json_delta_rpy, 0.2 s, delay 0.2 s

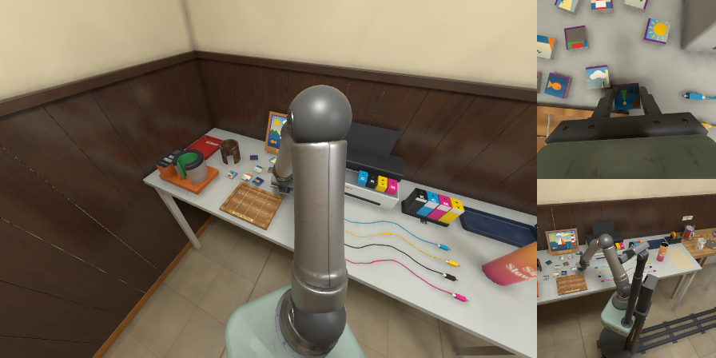R 516 -162 46, 36 -28 -89, -61 -79 0, 47. Base. Head -21 45. Camera 9 121 679, 66 -25 -71, -36 -93 0

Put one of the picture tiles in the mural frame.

{"arm": {"position": {"x": -4.5, "y": 14.9, "z": 7.3}, "rotation": {"roll": -0.1, "pitch": 0.0, "yaw": 12.7}, "grip": 0.35}}
